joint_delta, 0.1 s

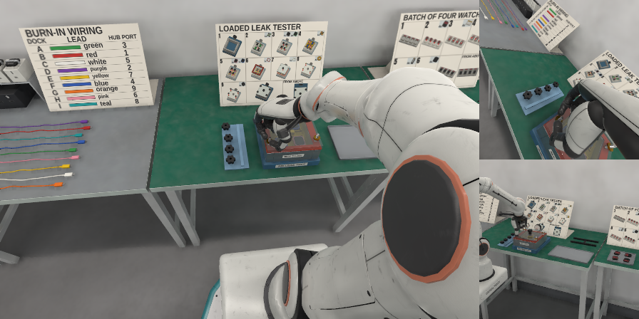R joints 14 -10 135 36 41 -89, 492 3 96, 0 1 -100, 87 49 1, 6, tips 24 48 155, 26 85 157, 9 64 89, -15 61 79, -31 60 72. Torso joints 416. Base. Head -6 54. Camera 13 149 673, 59 -6 -81, -10 -99 0

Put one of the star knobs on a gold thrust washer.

R500500500500500500504t500496500i499504500m500498510r501496505l500498505 B500500500 E500500
